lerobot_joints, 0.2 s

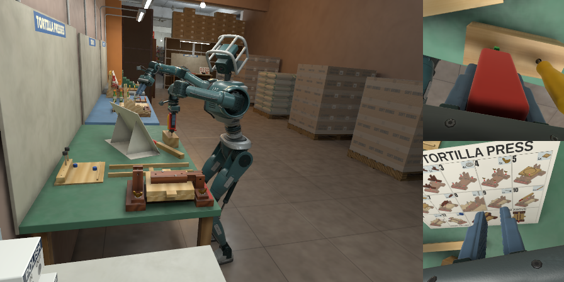R joints 121 52 -106 97 -77 63 12, 559 -211 1138, 48 30 -82, 53 -85 0, 18. L joints 100 -5 -99 92 -79 79 99, 344 -116 963, -2 -1 -100, 8 -100 1, 42. Torso joints 393. Base. Camera 616 1653 1387, -29 -91 -29, -96 27 8
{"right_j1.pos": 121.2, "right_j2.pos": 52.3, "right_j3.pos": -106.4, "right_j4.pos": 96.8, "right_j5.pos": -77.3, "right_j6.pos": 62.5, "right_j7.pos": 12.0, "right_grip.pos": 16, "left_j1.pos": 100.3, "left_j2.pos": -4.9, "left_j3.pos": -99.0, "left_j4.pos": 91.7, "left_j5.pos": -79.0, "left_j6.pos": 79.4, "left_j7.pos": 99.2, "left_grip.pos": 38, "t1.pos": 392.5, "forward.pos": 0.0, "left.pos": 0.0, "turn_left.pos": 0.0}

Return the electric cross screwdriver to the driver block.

{"right_j1.pos": 121.2, "right_j2.pos": 52.3, "right_j3.pos": -106.4, "right_j4.pos": 96.8, "right_j5.pos": -77.3, "right_j6.pos": 62.5, "right_j7.pos": 12.0, "right_grip.pos": 16, "left_j1.pos": 100.3, "left_j2.pos": -4.9, "left_j3.pos": -99.1, "left_j4.pos": 91.7, "left_j5.pos": -79.1, "left_j6.pos": 79.3, "left_j7.pos": 99.2, "left_grip.pos": 55, "t1.pos": 392.5, "forward.pos": -0.1, "left.pos": 0.0, "turn_left.pos": 0.0}
